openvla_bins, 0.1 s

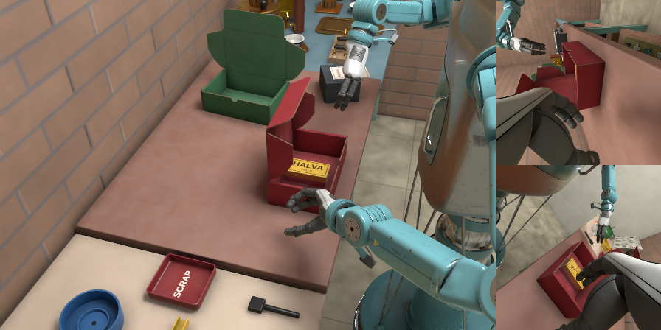R 255 -183 1291, -20 70 68, -29 62 -73, 80, tips 15 -1 124, 21 95 125, 4 94 125. L 95 113 1030, -74 36 57, -22 67 -71, 50, tips 15 -14 124, 21 -79 126, 4 -79 125. Base. Camera 849, -5 -77 -64

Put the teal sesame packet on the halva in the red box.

128 128 128 128 128 128 212 128 128 128 128 128 128 128 128 128 128 128 128 128 128 128 133 128 128 128 128 128 128 128 128 128 132 109 137
